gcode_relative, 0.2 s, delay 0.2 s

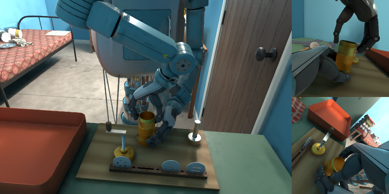R 400 -97 110, 7 8 -99, -63 -77 -11, 60, tips 15 9 124, 21 84 126, 4 84 125. L 395 -91 28, 3 -85 -53, -97 9 -21, 59, tips 19 -14 125, 21 -91 125, 4 -85 127. Base. Camera 881 -296 490, -80 32 -51, 35 93 3

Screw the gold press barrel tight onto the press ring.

T1 G91 G1 X0.0 Y0.0 Z0.0 A0.0 B0.0 C-6.5 S35.3
T1 M100 (thumb) 0.1 2.7 0.0
T1 M100 (index) 0.0 -4.0 0.0
T1 M100 (middle) -0.1 -4.0 0.0
T2 G91 G1 X0.0 Y0.0 Z0.0 A0.0 B0.0 C0.0 S44.1
